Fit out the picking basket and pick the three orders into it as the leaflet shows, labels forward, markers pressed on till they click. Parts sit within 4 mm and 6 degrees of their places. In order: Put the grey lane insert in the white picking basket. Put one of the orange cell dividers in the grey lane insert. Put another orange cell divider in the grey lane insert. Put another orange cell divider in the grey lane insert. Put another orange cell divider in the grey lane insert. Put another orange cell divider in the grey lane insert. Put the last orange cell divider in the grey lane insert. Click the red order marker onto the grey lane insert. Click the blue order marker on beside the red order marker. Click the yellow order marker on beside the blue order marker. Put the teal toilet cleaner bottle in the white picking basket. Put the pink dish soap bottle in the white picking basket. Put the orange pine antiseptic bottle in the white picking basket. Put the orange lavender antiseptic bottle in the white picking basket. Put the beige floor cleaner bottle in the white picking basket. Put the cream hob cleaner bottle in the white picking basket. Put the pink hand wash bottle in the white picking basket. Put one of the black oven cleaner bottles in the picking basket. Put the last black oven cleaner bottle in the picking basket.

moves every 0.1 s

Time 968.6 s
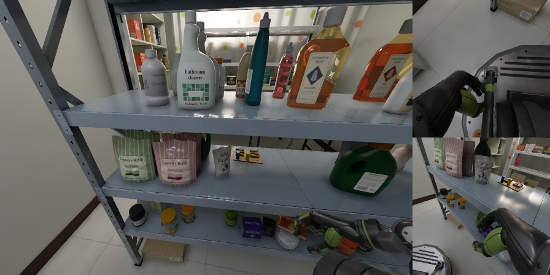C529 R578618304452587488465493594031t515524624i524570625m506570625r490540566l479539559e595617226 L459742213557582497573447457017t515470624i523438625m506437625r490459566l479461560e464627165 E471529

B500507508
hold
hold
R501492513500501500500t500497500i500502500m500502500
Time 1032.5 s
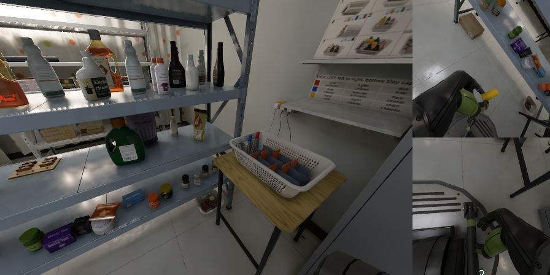C529 R539741256472582450503553585036t515521624i524572625m506572625r490541566l479539559e589626241 L386644217547549573578437492007t516469625i516439625m507455563r490457556l478458551e454625158 E471529

hold
hold
hold
R497487509500496501500
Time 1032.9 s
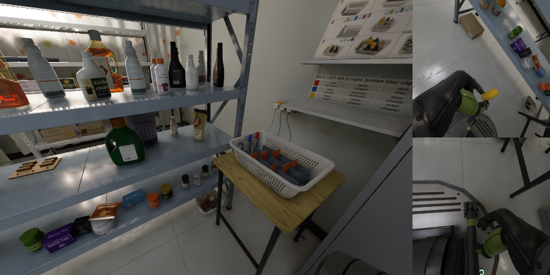C529 R538740256472582449502553585036t515521624i524572625m506572625r490541566l479539559e589626241 L387644217547549574578438492007t516469625i516439625m507455563r490457556l478458551e454625158 E471529

R495474518500493501500
R493465524499490501500 Lt501486496i502514495
R491460527499488502500
R490456529499487503500
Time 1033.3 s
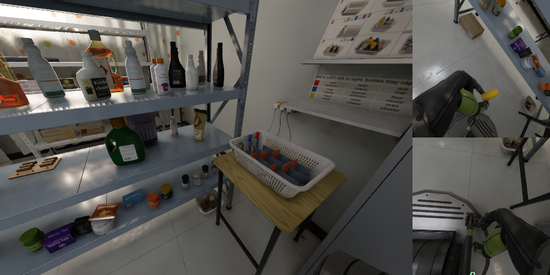C529 R535724267479581445487553584036t515521624i524572625m506572625r490541566l479539559e599620251 L387644217547549573578438492006t515469625i517440625m507455563r490457556l478458551e454625158 E471529

R490456529499487502500
R491456528499487502500
R490455529498487503500
R490456528498487502500
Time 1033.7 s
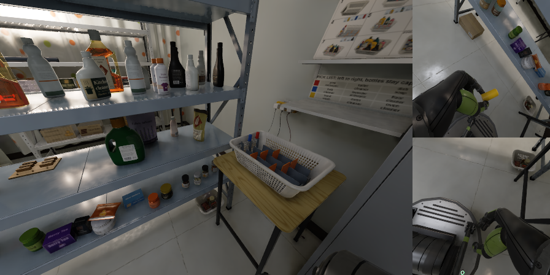C529 R531705279488580441469553579036t515521624i524572625m506572625r490541566l479539559e606613268 L386644217547549573578438492006t515469625i517440625m507455563r490457556l478458551e454625158 E471529

R490456529499488502500
R490456529499488502500
R490456529499487503500
R489456527499487503500
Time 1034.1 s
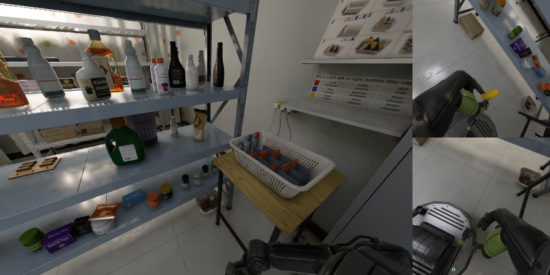C529 R528685290497579439453553571036t515521624i524572625m506572625r490541566l479539559e609604283 L387644216547549573578438492006t515469625i517440625m507455563r490457556l478458551e454625158 E471529

R487455527499488503500 L500499501
R483456524498489503500 L501494507502502498500
R480456521498490504500 L502489514504505496500
R476457519498491505500 L502484521505507495500
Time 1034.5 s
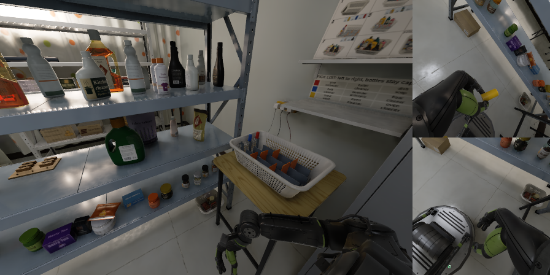C529 R520665300503578438439551561036t515521624i524572625m506572625r490541566l479539559e606599294 L388641220552544573575435486006t515469625i517440625m507455563r490457556l478458551e451625158 E471529

R471458515498492506500 L503481525506508494500
R467460510498493507500 L503479527507509493500
R465461507498494508500 L503478527508509492500
R463463505497495509500 L504478527508509492500
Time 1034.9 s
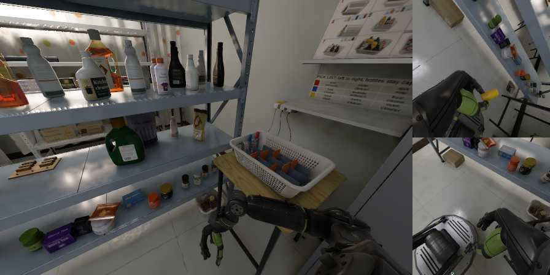C529 R506648304501577436428545552036t515521624i524572625m506572625r490541566l479539559e598603301 L390631232566530569564430469006t515469625i517440625m507455563r490457556l478458551e441626161 E471529

R462464503497496509500 L504479528507509493500
R461464502497497508500 L504479528507509493500
R462465502497497508500 L505479528508509493500
R462465503497496508500 L505478528508509493500
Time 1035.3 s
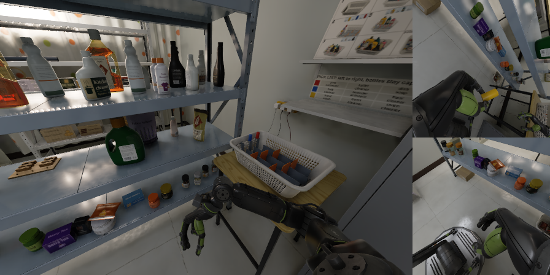C529 R489632304495574433420537546036t515521624i524572625m506572625r490541566l479539559e585608308 L393621244578515561551428453006t515469625i517440625m507455563r490457556l478458551e431627167 E471529

R462464503497496509500 L504478528507509493500e475495508
R462464502497496509500 L505478528507509493500e475493508
R462465502498497509500 L505479528508508493500
R462465502498497508500 L505479528508508492500
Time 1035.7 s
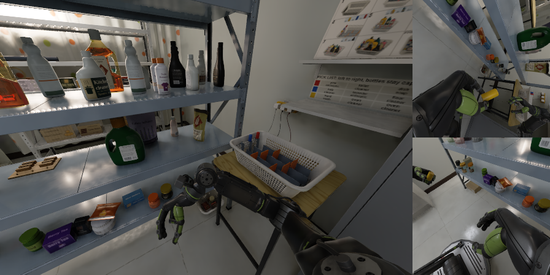C529 R472616305490570430413528540036t515521624i524572625m506572625r490541566l479539559e568609315 L395611256586499551536430438006t515469625i517440625m507455563r490457556l478458551e420625173 E471529

R463465502497496508500 L505478528507509492500
R463464502497496509500 L506478528507509493500
R463464502498497509500 L506478528508508493500
R463464502498497509500 L506478528508508493500
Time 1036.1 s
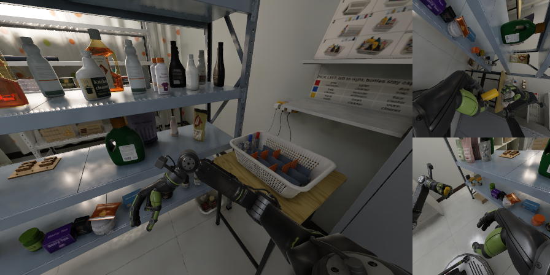C529 R455600306486566426408518534036t515521624i524572625m506572625r490541566l479539559e550606320 L398601268591484538518434427006t515469625i517440625m507455563r490457556l478458551e412625185 E471529

R463465501498496509500 L507478528507509493500
R463465501498496509500 L507478528507509493500
R464464502498497508500 L507478528507508493500
R464464501497497508500 L507477528508508493500
